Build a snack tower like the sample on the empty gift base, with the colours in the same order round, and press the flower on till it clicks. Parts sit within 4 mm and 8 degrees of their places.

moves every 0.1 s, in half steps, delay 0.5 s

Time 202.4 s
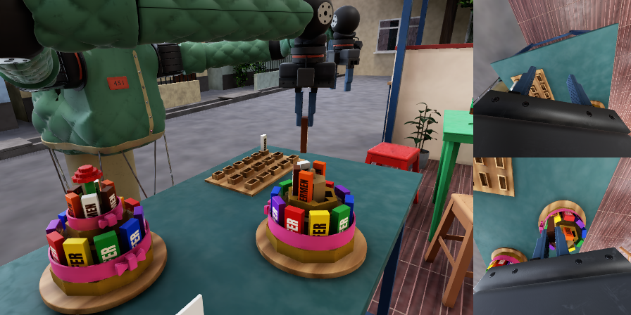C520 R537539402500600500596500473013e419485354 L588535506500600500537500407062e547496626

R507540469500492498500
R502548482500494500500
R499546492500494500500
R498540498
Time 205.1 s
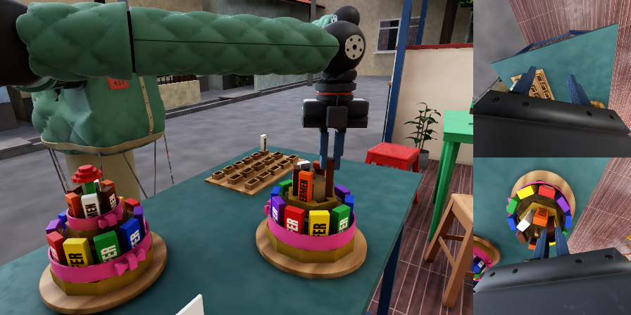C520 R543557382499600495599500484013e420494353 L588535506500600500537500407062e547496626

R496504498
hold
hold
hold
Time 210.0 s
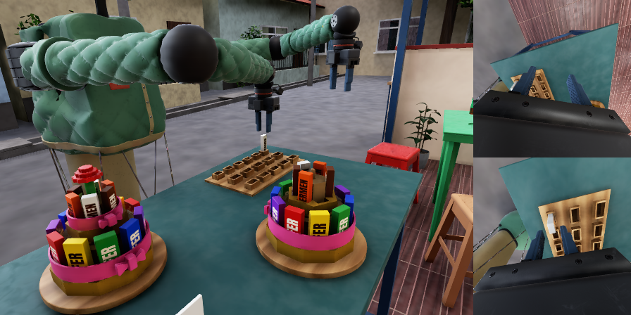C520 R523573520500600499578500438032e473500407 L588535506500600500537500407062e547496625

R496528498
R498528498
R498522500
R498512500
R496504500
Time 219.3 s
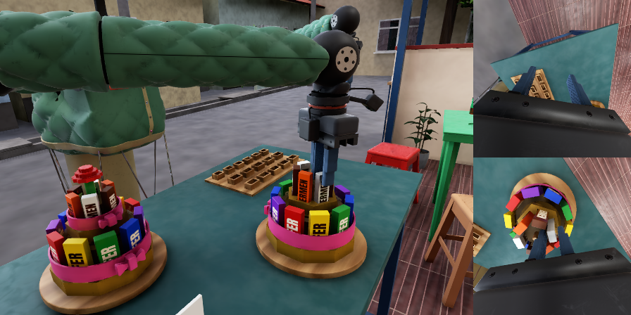C520 R537558375500600500534500406023e413495349 L588535506500600500537500407062e547496626

R471438493500484500540
R454458487500482500540
R435482479500480500540
R419498475500480500540e439506475
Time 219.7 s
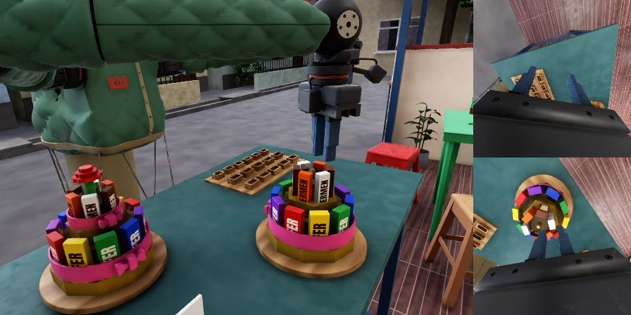C520 R537543375500600500537500407023e412489349 L588535506500600500537500407062e547496626

R406510472500480500525e426510472
R396516472500478500500
R394520470500478502500
R394520470500478502500
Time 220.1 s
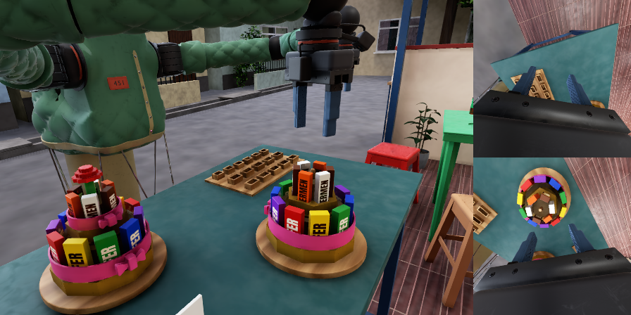C520 R528534373500600500549500413085e403486346 L588535506500600500537500407062e547496626

R396520470502478500500
R394520470502478500500
R394520470500478502500e412518490
R392520468500478502500e409514494
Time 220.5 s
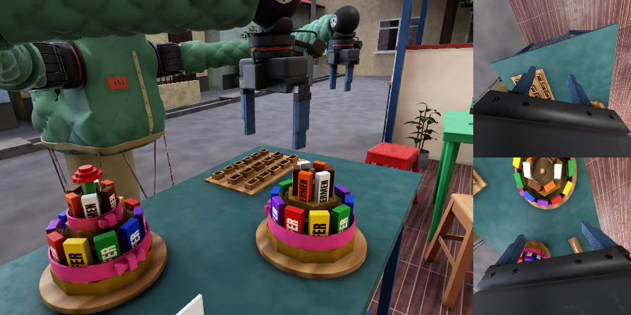C520 R507538367500600499562499422110e383488339 L588535506500600500537500407062e547496626

R394520470500478500500
R394522470500478500500
R394520470500478502500
R394520470500478502500
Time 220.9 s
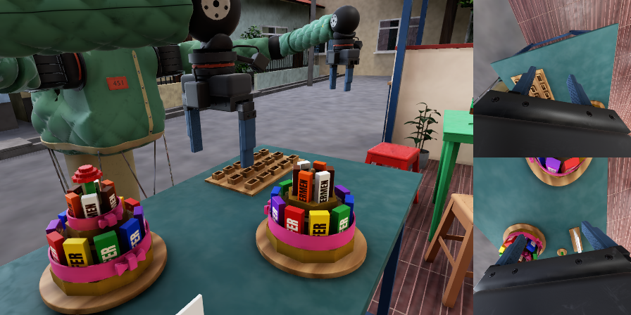C520 R485543360500600500574499433110e360492336 L588535506500600500537500407062e547497626

R394520472500478502500
R396520472500478500500e404514519
R394520470500478500500e402514523
R394520470500478500500
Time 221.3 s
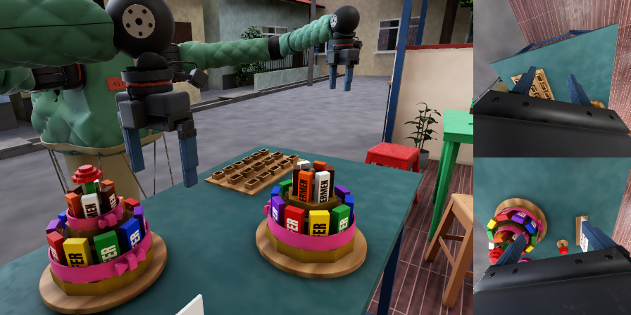C520 R463547354501600500584499446110e337496337 L588535506500600500537500407062e547497626

R394520472500478502500
R394520472500478502500
R400518471500478500500
R396520472500478500500
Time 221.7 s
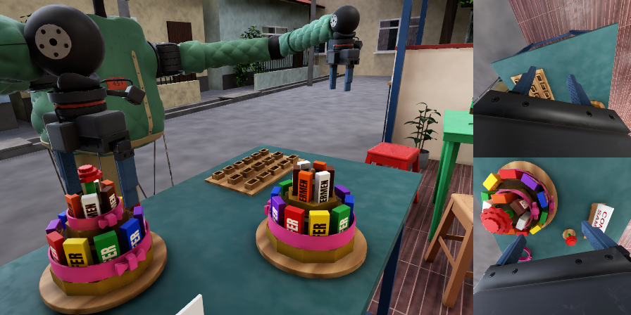C520 R440552347501600500592499461110e313500341 L588535506500600500537500407062e547496625

R394520472500478500500e417518548
R396518474500478502500e425516547
R396518472500478502500e427514553
R404520473500480500500e435510548 Le505502491
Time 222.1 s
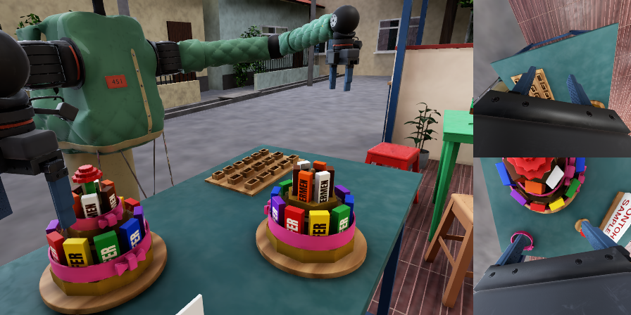C520 R418557341501600500597499477110e291503350 L588535506500600500537500407062e547496625

R411530476500480500500e443512547
R426542482498478500500
R446556488498480500500
R465566492500482502500
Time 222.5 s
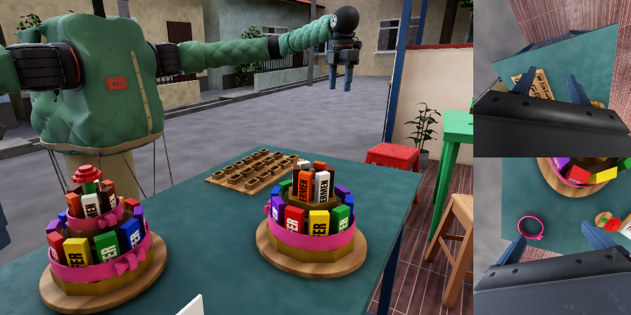C520 R396562334500600500600500494110e272506362 L588535506500600500537500407062e547497625

R483570496500486502500
R494568501500492500500
R498556502
R498538502
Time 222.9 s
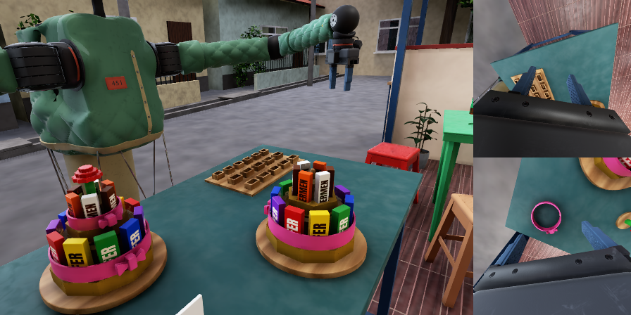C520 R380571330501600500600499509110e260508372 L588535506500600500537500407062e547497625

R498524504e513506490
R500512504
R502502502
R500498502
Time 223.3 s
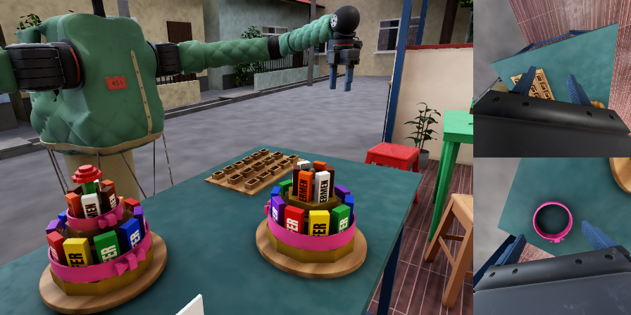C520 R377586329500600500599500516110e260507372 L588535506500600500537500407062e547497625

hold
hold
hold
hold
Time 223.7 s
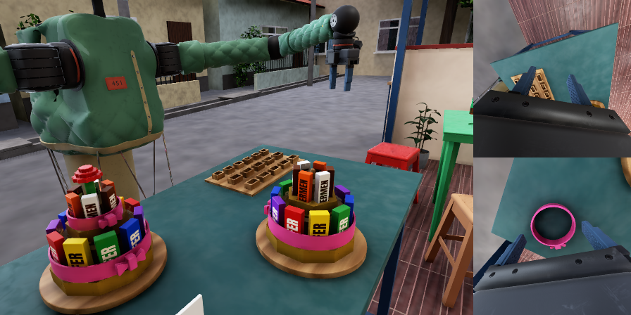C520 R377590329500600500599500516110e261508371 L588535506500600500537500407062e547497625

R502496504
hold
R500496504
hold
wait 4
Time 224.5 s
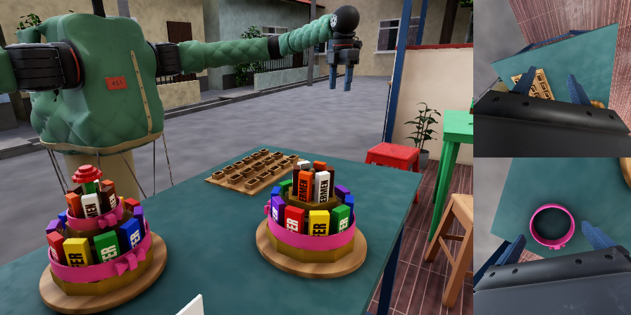C520 R378590329500600500599500516110e261508371 L588535506500600500537500407062e547497625

R500506502
R500518502498498500500
R500526500
R500526500
R500520502
R498512502
hold
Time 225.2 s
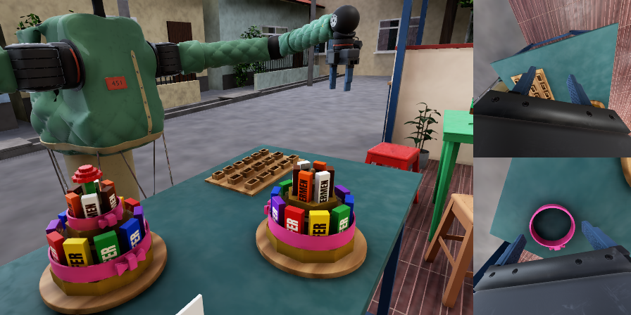C520 R378592329500600500599500516110e262507371 L588535506500600500537500407062e547497625

hold
R500496504500500500479
hold
R500498502
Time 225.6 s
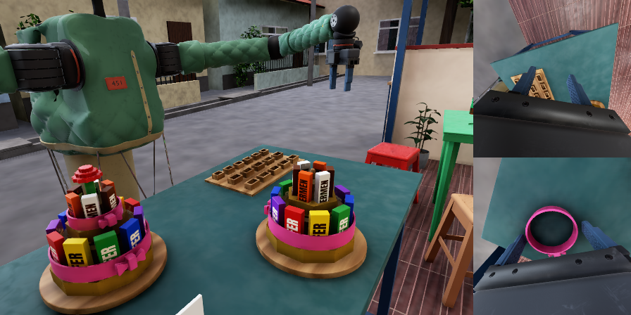C520 R378597329500600500599500517110e263507370 L588535506500600500537500407062e547497625

hold
R498498502500500500495
hold
hold
R498482502
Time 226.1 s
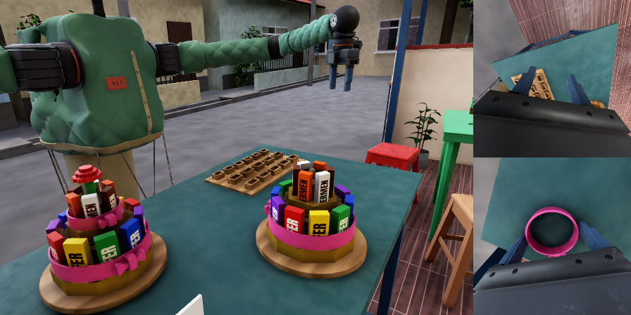C520 R378597329500600500599500517092e263507370 L588535506500600500537500407062e547497625

R500466502
R500444502
R498428502e498508504
R498412502
R502400504500502500500
R507400505500514502500
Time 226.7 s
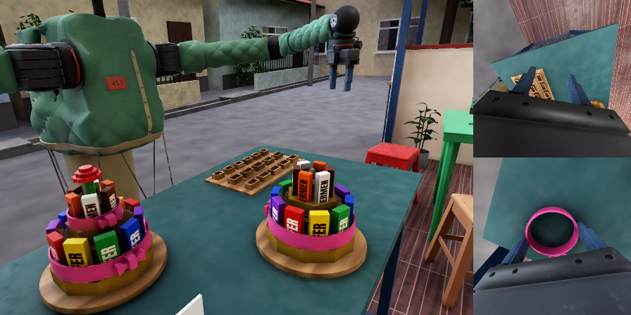C520 R378594329500600500599500517092e262507370 L588535506500600500537500407062e547497625

R515404506500526502500
R532418512500534500500
R546434519500536500500
R567448527500536500500
